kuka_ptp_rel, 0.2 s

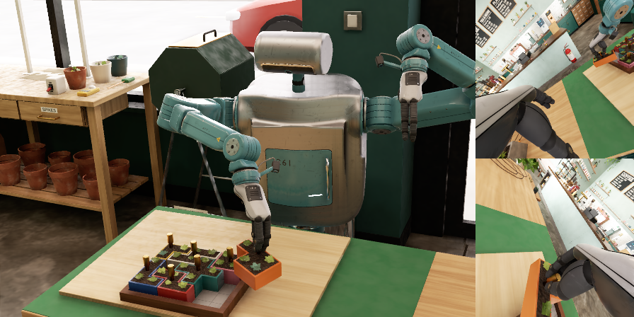R joints 122 14 -109 73 86 -53 38, 661 -32 155, 4 -6 -100, 90 43 1, 6, tips 14 37 124, 24 57 126, 6 59 125. L joints 137 71 -67 125 101 -107 56, 383 299 344, 1 0 -100, -100 -1 -1, 96, tips 15 12 123, 21 -106 124, 4 -106 125. Torso joints 211. Base. Camera 1916 227 861, -91 -21 -36, -21 98 -6

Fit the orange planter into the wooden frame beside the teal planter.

R: PTP_REL {A1 2.50, A2 -2.00, A3 -4.52, A4 1.65, A5 -5.70, A6 -4.64, A7 18.21}
R: GRIP(0.0)
L: PTP_REL {A1 -0.11, A2 0.07, A3 -0.04, A4 0.22, A5 -0.03, A6 0.11, A7 0.12}
SET_torso({t1 1.1})
